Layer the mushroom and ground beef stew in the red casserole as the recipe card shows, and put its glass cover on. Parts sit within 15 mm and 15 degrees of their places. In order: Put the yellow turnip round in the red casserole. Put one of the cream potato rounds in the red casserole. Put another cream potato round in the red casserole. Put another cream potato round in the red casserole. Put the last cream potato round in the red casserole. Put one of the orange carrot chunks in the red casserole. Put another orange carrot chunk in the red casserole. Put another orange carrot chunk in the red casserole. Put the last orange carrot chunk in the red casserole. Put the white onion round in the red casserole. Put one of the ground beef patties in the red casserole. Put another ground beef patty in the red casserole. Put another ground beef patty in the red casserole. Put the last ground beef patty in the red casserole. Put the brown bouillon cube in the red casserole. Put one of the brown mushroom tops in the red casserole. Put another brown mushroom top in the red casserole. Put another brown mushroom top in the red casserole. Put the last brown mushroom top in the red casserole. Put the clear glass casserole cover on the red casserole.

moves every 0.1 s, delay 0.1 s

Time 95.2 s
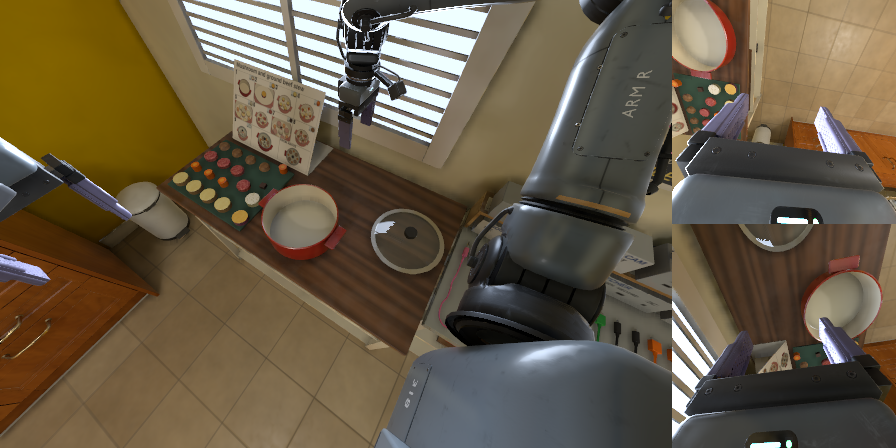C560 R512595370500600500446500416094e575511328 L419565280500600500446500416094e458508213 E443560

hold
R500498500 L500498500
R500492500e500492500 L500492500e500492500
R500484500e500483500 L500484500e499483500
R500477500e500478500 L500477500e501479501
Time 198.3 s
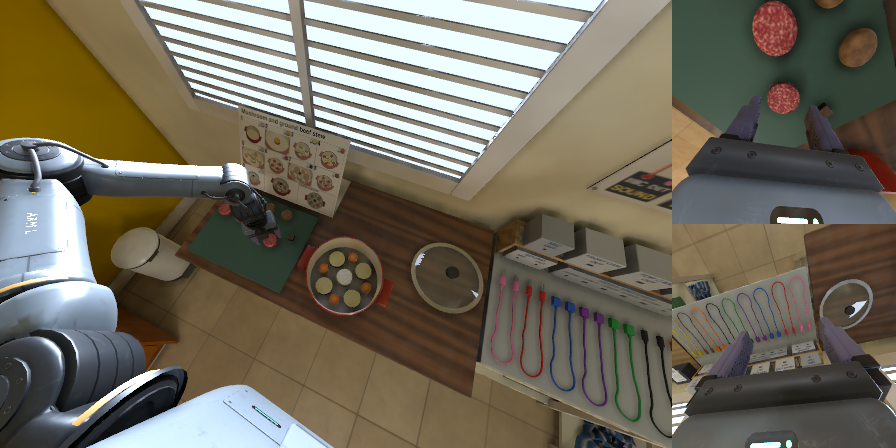C564 R637595230500600500412500548094e601511165 L441684325500600500594500534063e382573306 E529564

L500515500
L500509500500500500481
L500504500
L500502500
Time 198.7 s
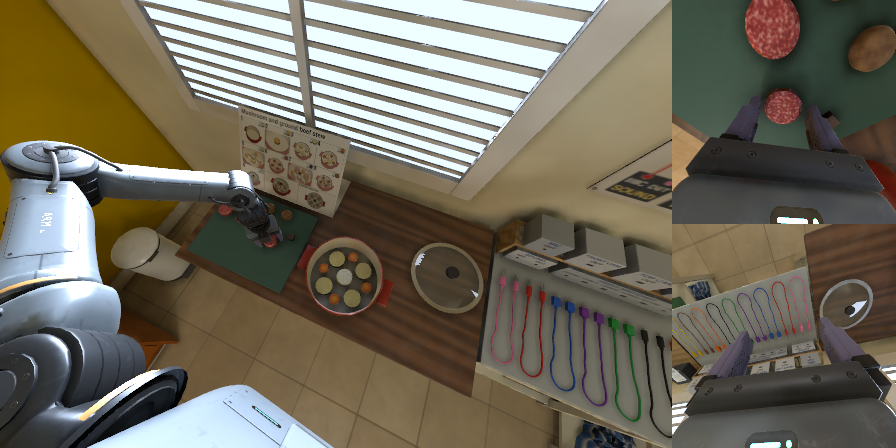C564 R637595230500600500412500548094e601511165 L441690325500600500594500534063e385576308 E529564

hold
L500500500
hold
hold
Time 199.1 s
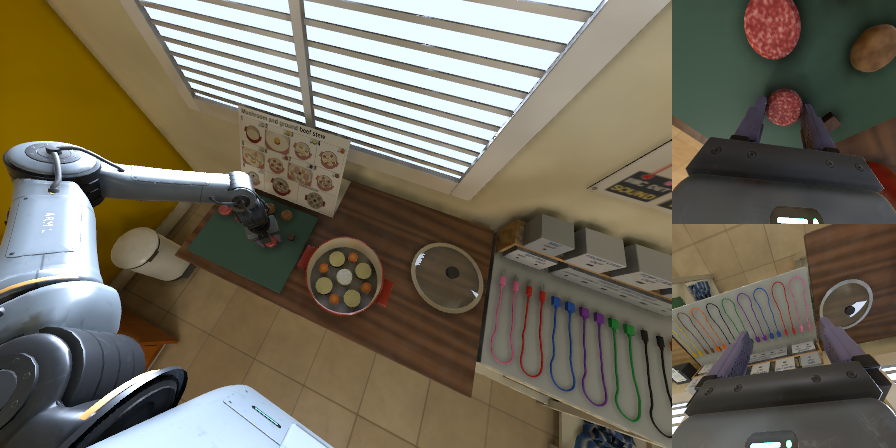C564 R637595230500600500412500548094e601511165 L441691325500600500594500534048e385576308 E529564

hold
L500500500500500500495
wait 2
L500492500
L501482500
L503469498
L508460494
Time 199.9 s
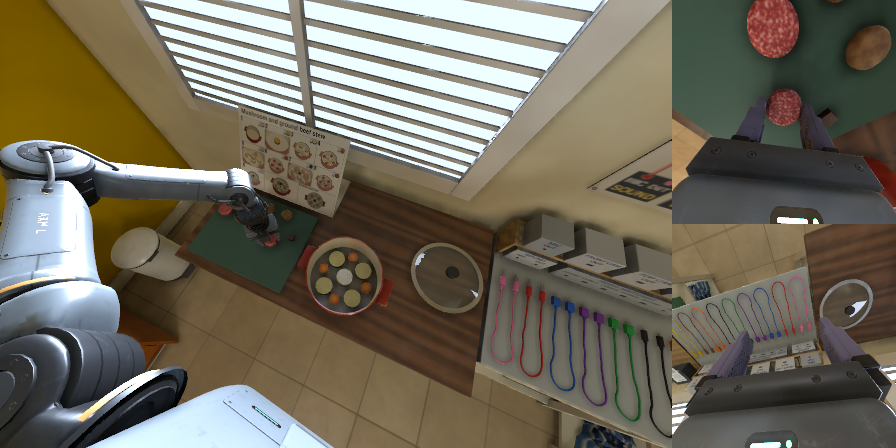C564 R637595230500600500412500548094e601511165 L441687325500600500594500534048e383575307 E529564

L516459488e499485501
L526463482e510486508
L534472476e520490515
L539481473e530493518
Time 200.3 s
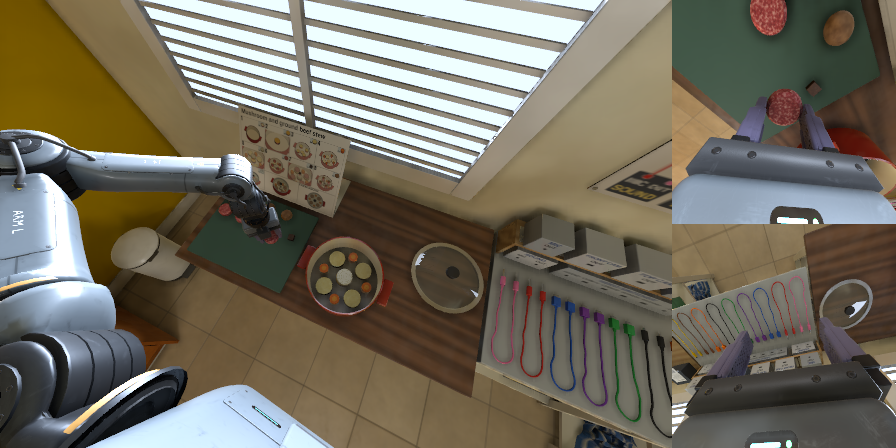C564 R637595230500600500412500548094e601511165 L448669320500600501594500534048e383569307 E529564

L541489471e538497521
Re500498500 L542494471e543498520
L543498470e548501518
L542500470e551502516
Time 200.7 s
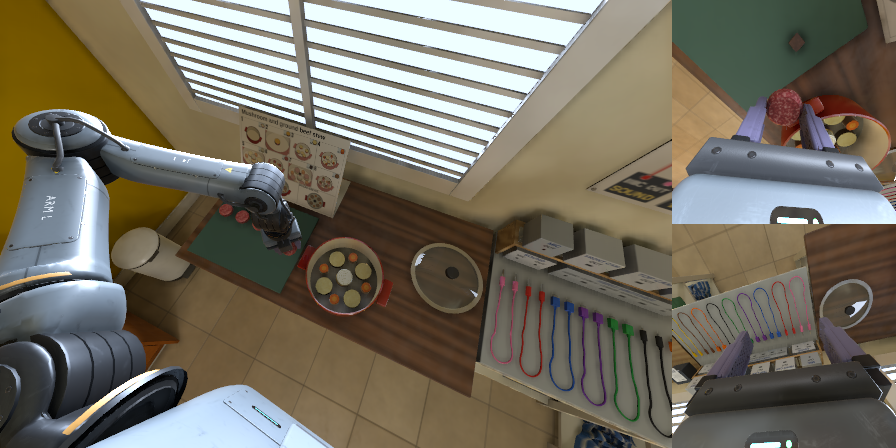C564 R637595230500600500412500548094e601511165 L466664307500600500594500534048e399567316 E529564

L543500470e555496513
L543499471e559490509
L542500471e559496504
L542500470e556502500
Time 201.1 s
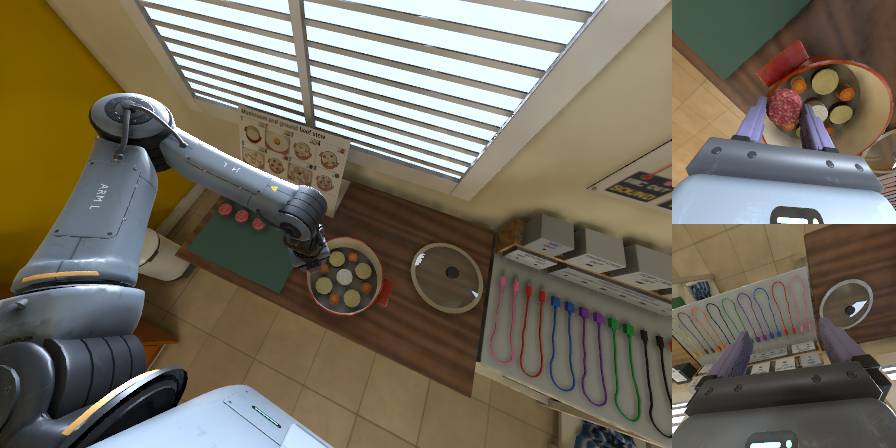C564 R637595230500600500412500548094e600510165 L485663294500600500594500534048e425565322 E529564

L542500470e555500496
L541501471e555492492
L536503475e550494488
L529505479e538501489
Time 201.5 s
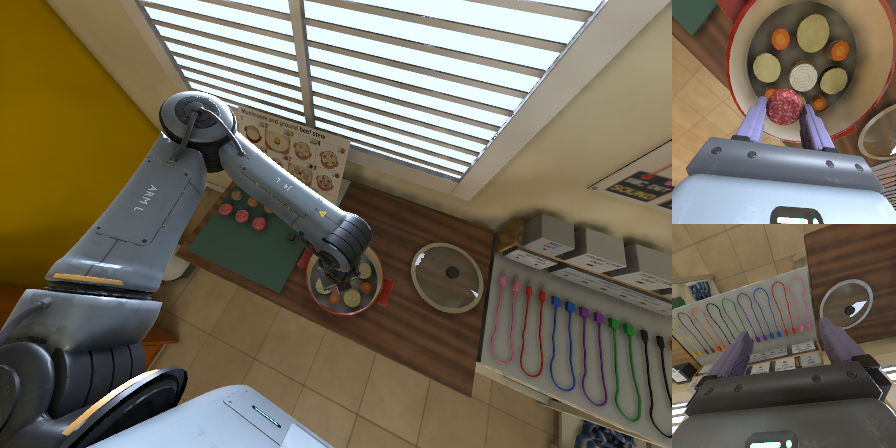C564 R637595230500600500412500548094e600510165 L504664281500600500594500534048e450564320 E529564

L518507487
L509507494
L503505498
hold
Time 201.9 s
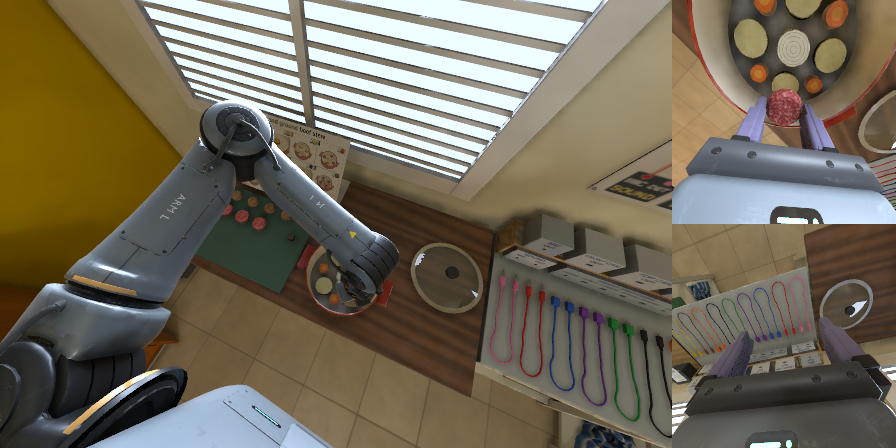C564 R637595230500600500412500548094e601510165 L512667274499600500594500534048e462566316 E529564

hold
hold
Re498504500 L500508500
L500517500
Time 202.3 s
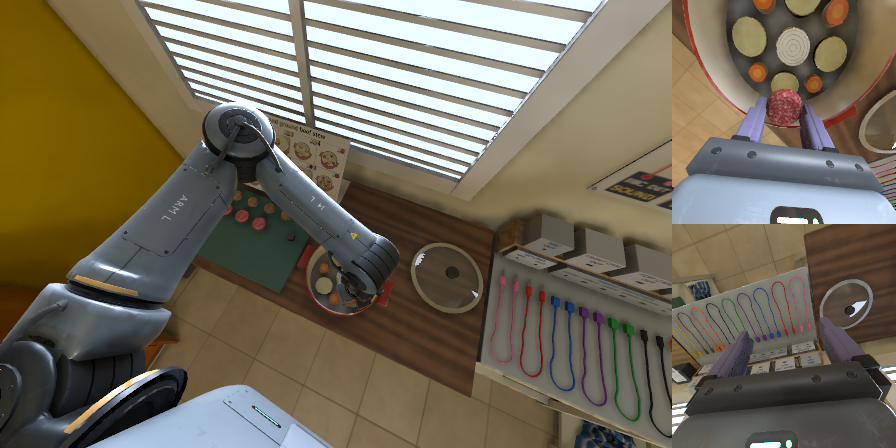C564 R637595230500600500412500548094e601510165 L513667274500600500594500534048e462566316 E529564

L500527500
L501533501
L500531499
L500524500
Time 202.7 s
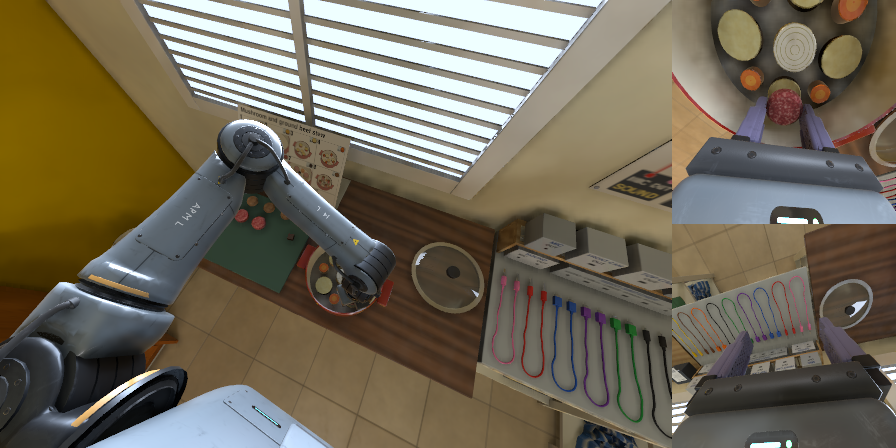C564 R637593230500600500412500548094e600510165 L513679274499600500594501534048e463573315 E529564

L500517501
L500510500500500500510
L500504500500500500508
hold
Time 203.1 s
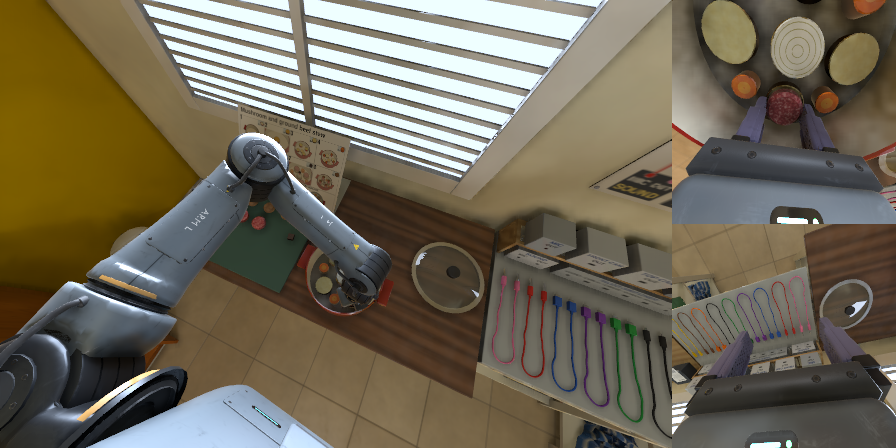C564 R637593230500600500412500548094e600510165 L513685274499600500594501534048e464579314 E529564

hold
hold
hold
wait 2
L500491500
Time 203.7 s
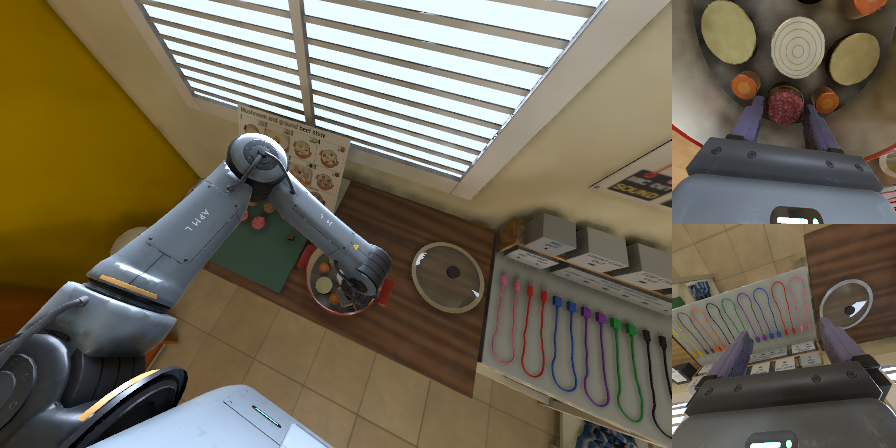C564 R637593230500600500412500548094e600510165 L513685274500600500594500534056e464579314 E529564

L500481500
L500468501e498476503
L498458501e495469504
L490460508e483471507
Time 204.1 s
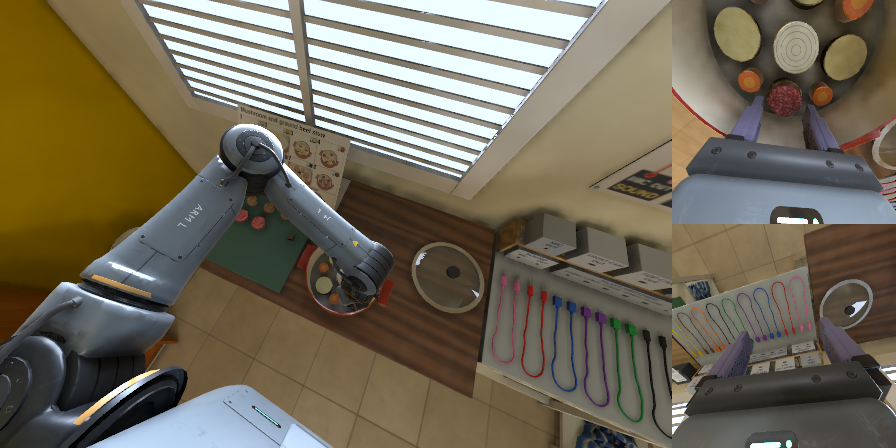C564 R637593230500600500412500548094e600510165 L513677274500600500594500534056e463573315 E529564

L480470516500500500508
L469481525
L461491531
L458497534
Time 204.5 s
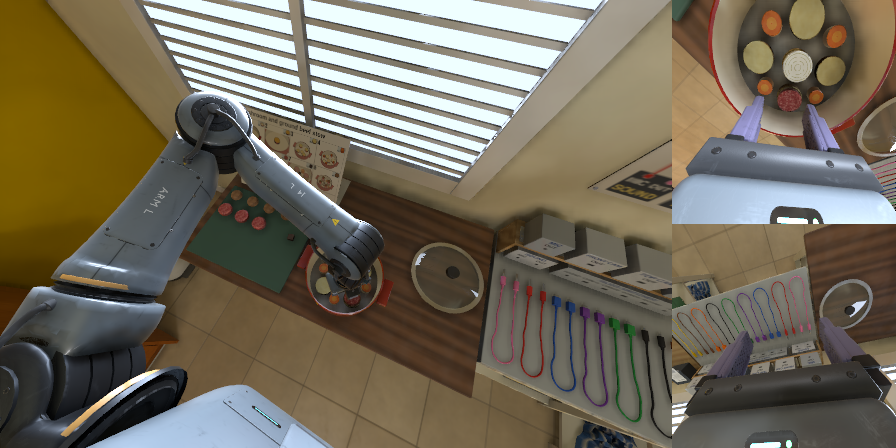C564 R637594230500600500412500548094e600510165 L504664281500600500594500534056e451563320 E529564

L457499534e444493503
L457500534
L457500534
L458500533
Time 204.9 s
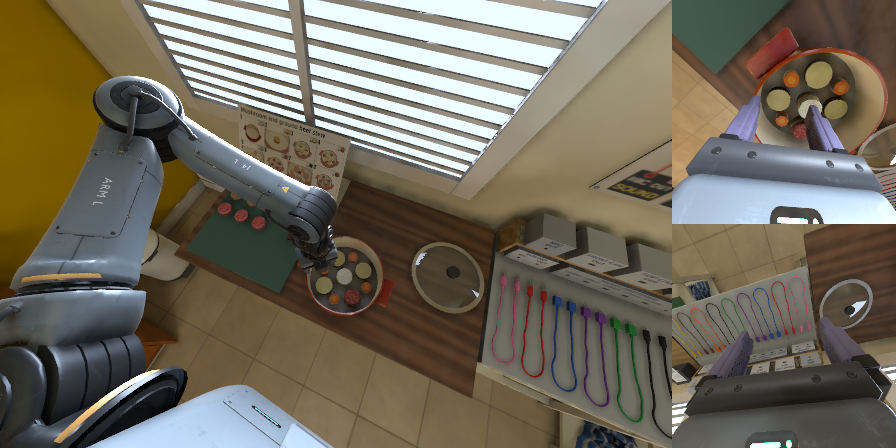C564 R637593230500600500412500548094e600510165 L485662296500600500594500534064e425560321 E529564

L458500533
L458500534e452498485
L457502535e456499483
L457503535e461501482
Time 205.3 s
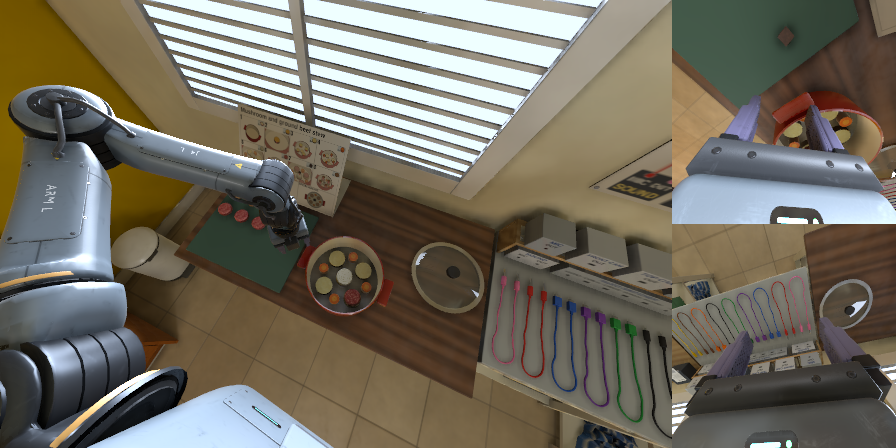C564 R637593230500600500412500548094e600510165 L466662311500600500594500534064e401560316 E529564

L457504534
L458506534e469510482
L458510533e473515483
L459515532e479513486
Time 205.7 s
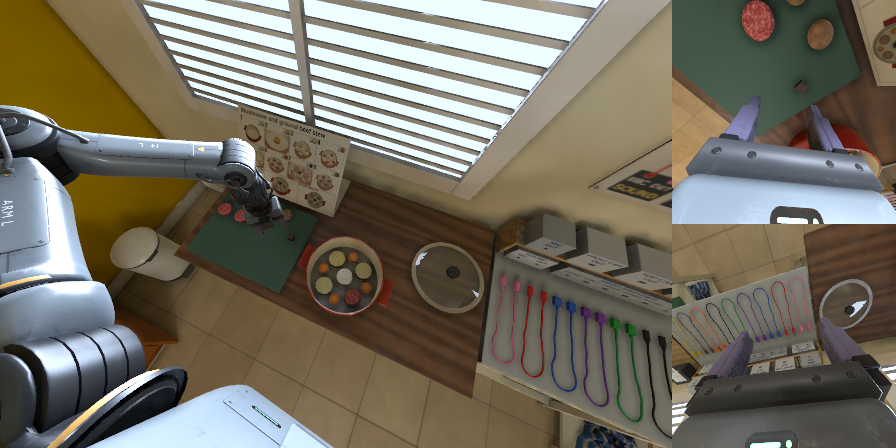C564 R637594230500600500412500548094e600510165 L447664327500600500594500534064e384562308 E529564

L462519530e488511491
L470524525e495512496
L479527517
L489523509
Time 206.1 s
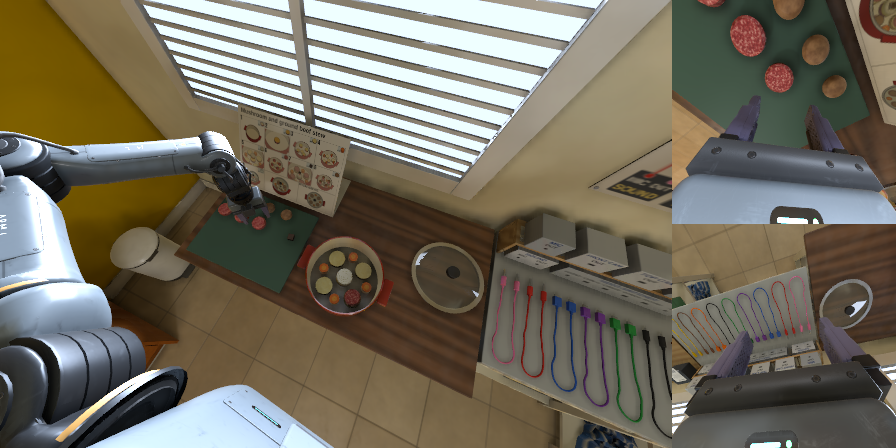C564 R637594230500600500412500548094e600510165 L431673340500600500594500534064e378568303 E529564

L497515504
L500507501
L500502500
hold
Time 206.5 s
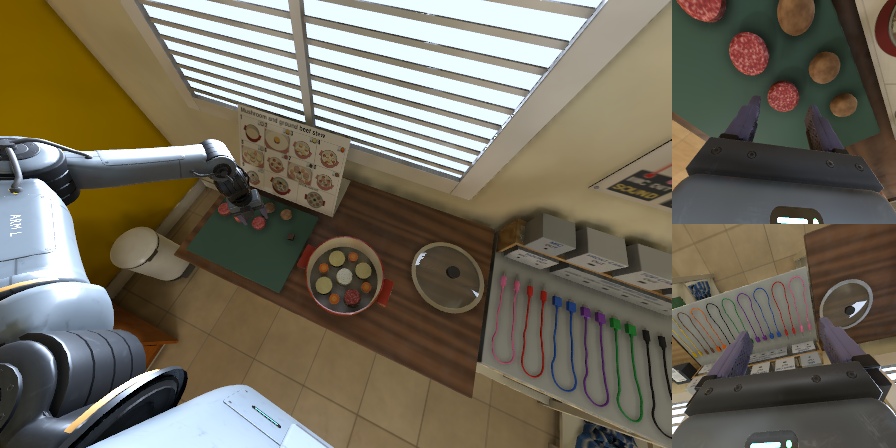C564 R637593230500600500412500548094e600510165 L428680342500600500594500534064e379570304 E529564

hold
L501505499
L501511499
L500517499
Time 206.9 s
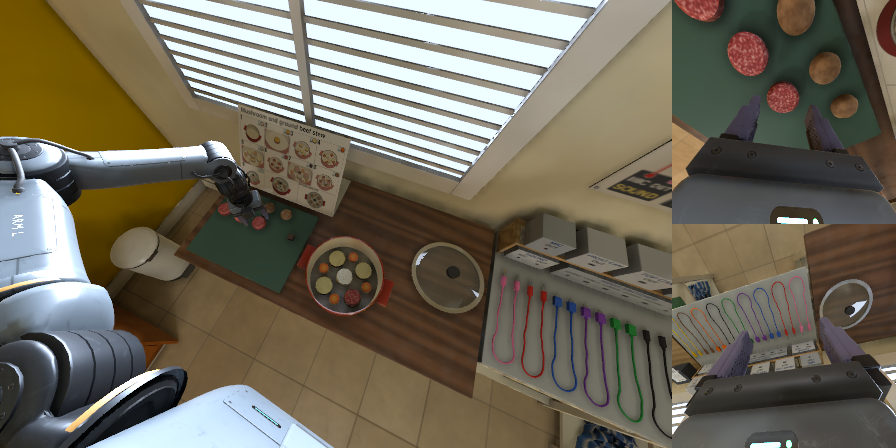C564 R637593230500600500412500548094e600510165 L428682342500600500594500534064e380571304 E529564

L500519500
L500515499
L500509500500500500480
L500504500
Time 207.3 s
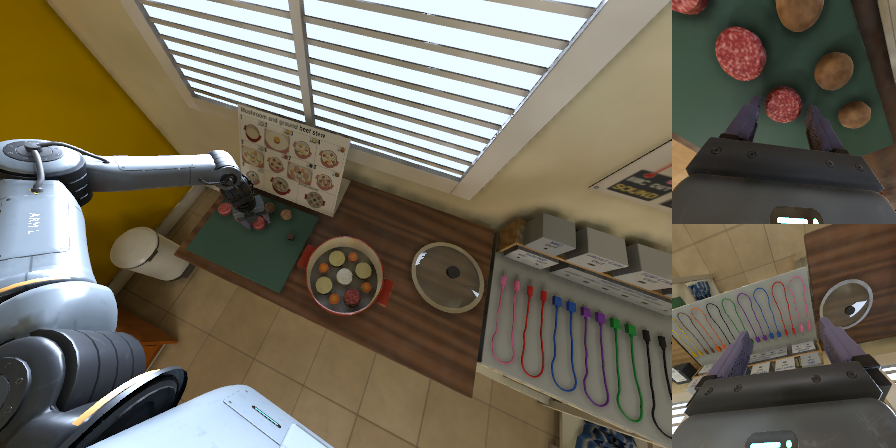C564 R637593230500600500412500548094e600510165 L428689342500600500594500534064e382573306 E529564

L500502500
L500501500
hold
hold
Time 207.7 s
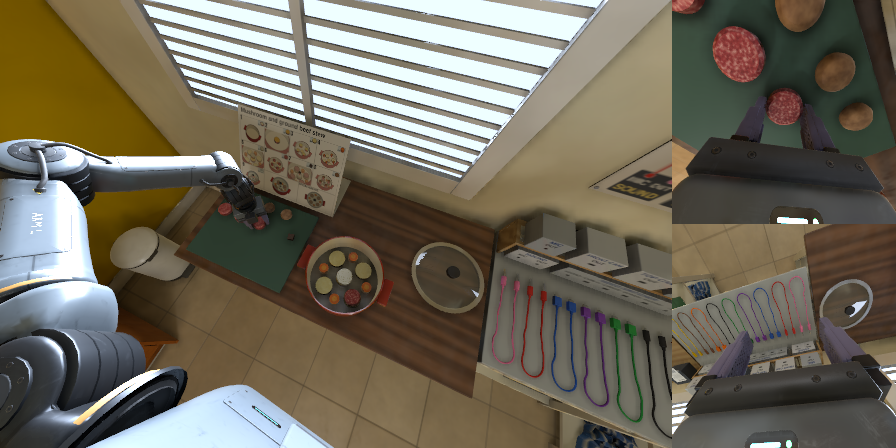C564 R637593230500600500412500548094e600510165 L428689342500600500594500534048e382574306 E529564

hold
L500500500500500500495
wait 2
L500492500
L501482500
L506469498
L512461494
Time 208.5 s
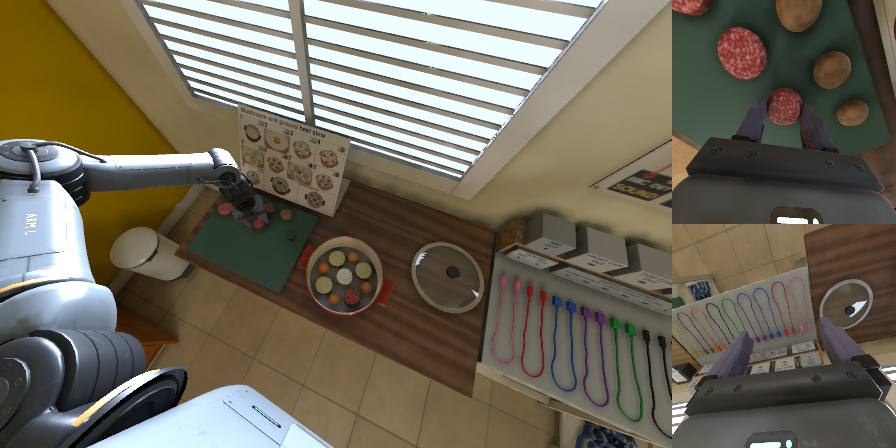C564 R637593230500600500412500548094e600510165 L428686342500600500594500534047e381572305 E529564

L524462489
L535468484
L542476480
L544482479
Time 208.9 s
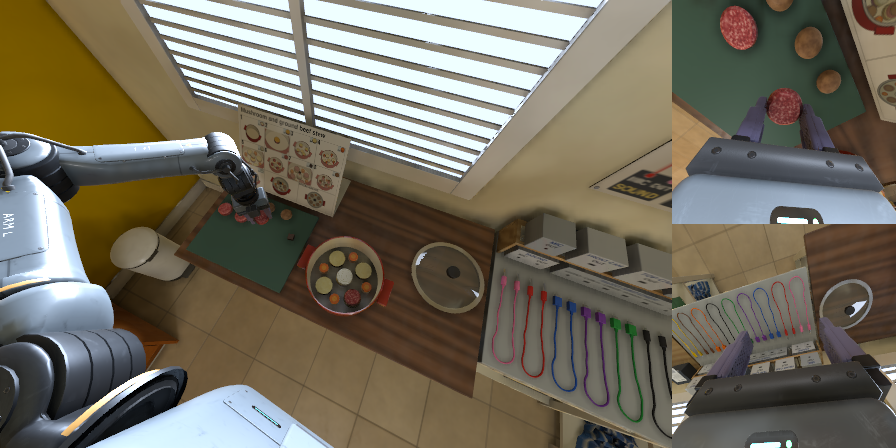C564 R637593230500600500412500548094e600510165 L438669337500600500594500534047e381568305 E529564

L546488478e529493518
L547492478e534495519
L547494478e537497518
L547496477e540497517
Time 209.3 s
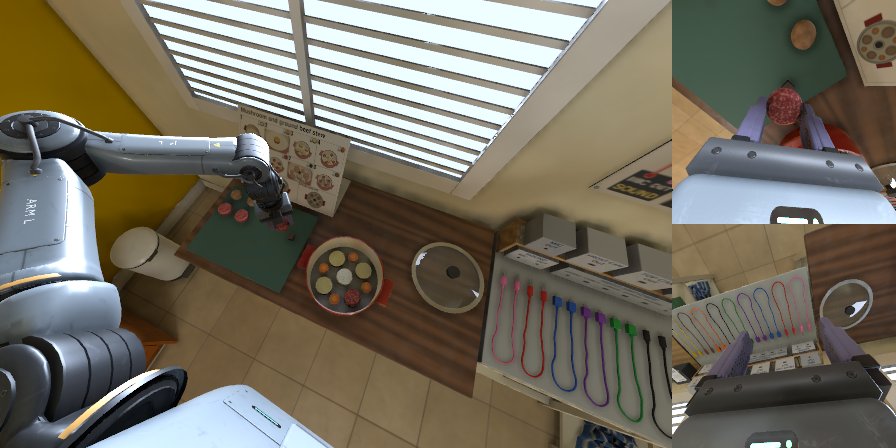C564 R637593230500600500412500548094e600510165 L458663328500600500594500534047e393566313 E529564

L548498477
L548500477
L548500478
L546501479
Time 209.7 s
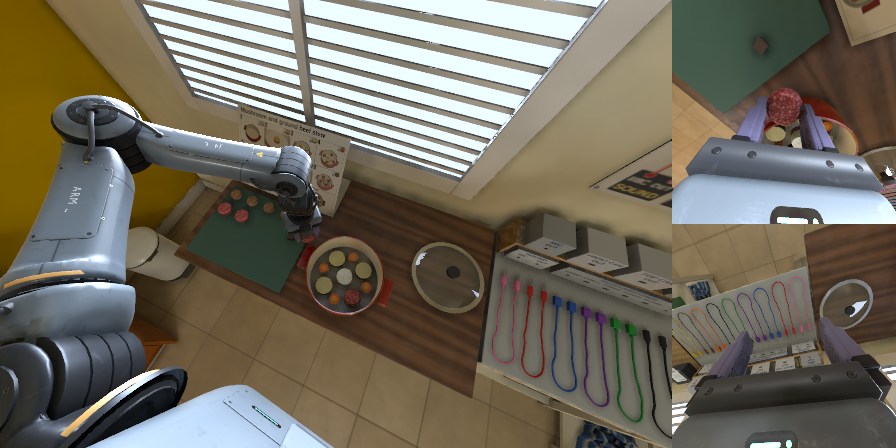C564 R637593230500600500412500548094e600510165 L480662317500600500594500534047e413566320 E529564

L540503480e543501504
L533505484
L521507490
L510508495
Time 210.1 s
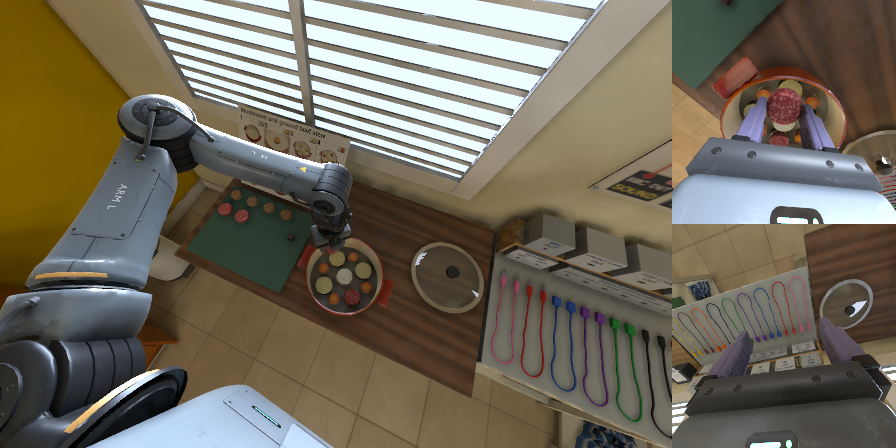C564 R637594230500600500412500548094e600510165 L498664309500600500594500534047e432567322 E529564

L504505499
hold
hold
hold
